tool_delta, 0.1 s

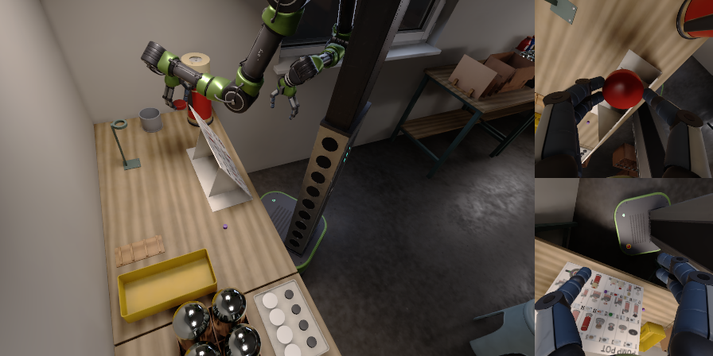R 149 744 1084, 0 100 0, 81 0 -58, 92, tips 0 -55 146, 12 54 147, -12 54 147. L -300 731 1054, 2 100 0, 59 -1 80, 50, tips 0 34 145, 12 -33 147, -12 -34 146. Base. Camera 1041, 8 74 67, 99 -11 0

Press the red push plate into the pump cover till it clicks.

R500500500500500500501t500500500i500500500m500500500 L541550469500500502486t500490498i500510499m500508498 B500500500
